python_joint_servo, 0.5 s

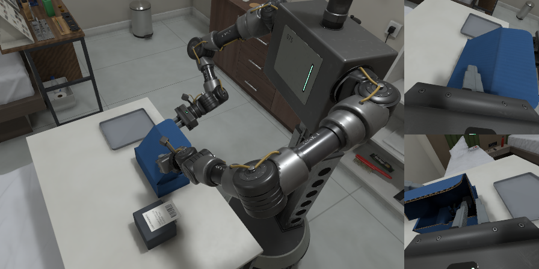R joints 46 37 -117 112 72 -46 -140, 521 -178 131, 91 21 -35, 21 -98 -4, 20. L joints 81 21 -119 92 -7 -9 -96, 576 -16 160, 30 -71 -64, -92 -39 -1, 0. Torso joints 874. Base. Camera 680 673 1014, -24 -65 -72, -95 30 5
right.servo_j([0.809, 0.646, -2.045, 1.950, 1.262, -0.806, -2.452])
right.gripper.move(0.020)
left.servo_j([1.411, 0.374, -2.073, 1.612, -0.125, -0.154, -1.672])
left.gripper.move(0.000)
torso.move(0.874)
base.move(0.000, 0.000, 0.000)

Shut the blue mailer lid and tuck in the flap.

right.servo_j([0.831, 0.812, -2.044, 2.310, 1.046, -0.856, -2.608])
right.gripper.move(0.000)
left.servo_j([1.396, 0.372, -2.078, 1.627, -0.119, -0.180, -1.679])
